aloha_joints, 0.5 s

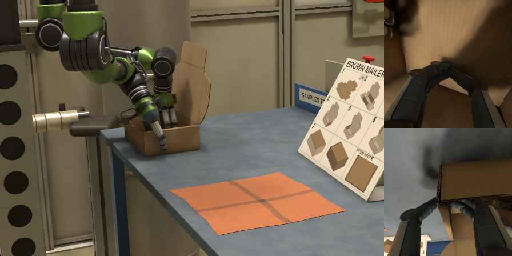R joints -59 -11 89 -34 -105 -23, 306 -40 32, 34 1 -94, 3 100 2, 8, tips 0 -16 144, 12 10 144, -12 10 144. L joints -23 -8 87 -18 -88 -65, 373 84 17, 1 -34 -94, 0 94 -34, 0, tips 0 3 142, 12 -4 146, -12 -3 146. Torso joints 784. Base. Camera -243 -1759 536, 34 91 -25, 93 -36 -4
[-0.408, -0.134, 1.526, -0.320, -1.529, -1.128, 0.00, 0.000, 0.003, 0.142, 0.012, -0.004, 0.146, -0.012, -0.003, 0.146, -1.023, -0.196, 1.561, -0.588, -1.830, -0.403, 0.07, 0.000, -0.016, 0.144, 0.012, 0.010, 0.144, -0.012, 0.010, 0.144, 0.784, 0.000, 0.000, 0.000]

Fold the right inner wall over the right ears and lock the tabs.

[-0.420, -0.170, 1.639, -0.358, -1.569, -1.252, 0.07, 0.000, 0.015, 0.146, 0.012, -0.013, 0.146, -0.012, -0.013, 0.146, -1.016, -0.234, 1.715, -0.636, -1.894, -0.541, 0.29, 0.000, -0.031, 0.145, 0.012, 0.029, 0.147, -0.012, 0.029, 0.147, 0.784, 0.000, 0.000, 0.000]
